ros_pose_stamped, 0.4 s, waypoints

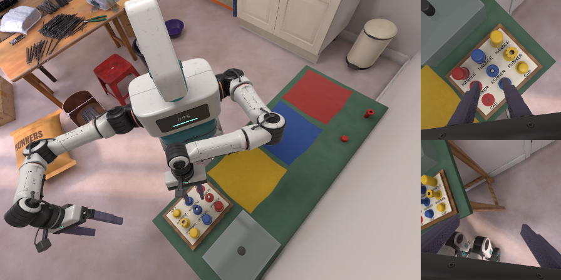R 410 -396 910, 19 35 -92, -6 -93 -37, 128. L 417 -60 896, 25 -4 -97, -15 -99 0, 46. Base. Camera 624 16 1702, -45 6 -89, 32 94 -10
right_pose: {position: {x: 0.4097, y: -0.3962, z: 0.9100}, orientation: {x: -0.977, y: 0.049, z: -0.090, w: 0.185}}
right_gripper: {position: 0.1280}
left_pose: {position: {x: 0.4168, y: -0.0602, z: 0.8959}, orientation: {x: 0.989, y: -0.074, z: 0.126, w: 0.012}}
left_gripper: {position: 0.0457}
base: {forward: 0.0000, left: 0.0000, turn_left: 0.000}

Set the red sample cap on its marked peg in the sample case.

right_pose: {position: {x: 0.4098, y: -0.3961, z: 0.9099}, orientation: {x: -0.978, y: 0.049, z: -0.090, w: 0.184}}
left_pose: {position: {x: 0.4040, y: 0.0965, z: 0.8932}, orientation: {x: 0.992, y: 0.026, z: 0.123, w: -0.003}}
base: {forward: -0.0001, left: -0.0001, turn_left: 0.000}
